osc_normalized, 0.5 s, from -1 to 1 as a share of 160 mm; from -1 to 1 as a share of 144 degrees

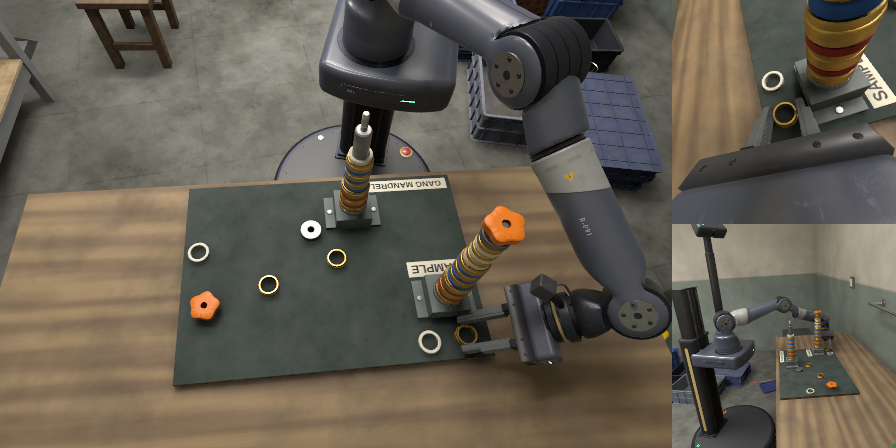R 626 236 28, 16 -75 -64, -98 -21 0, 34. Base. Camera 820 31 674, -47 -5 -88, -18 98 4

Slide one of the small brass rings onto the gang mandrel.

[-0.038, 0.072, 0.279, 0.000, 0.000, 0.014, 0.57, 0.000, 0.000, 0.000]
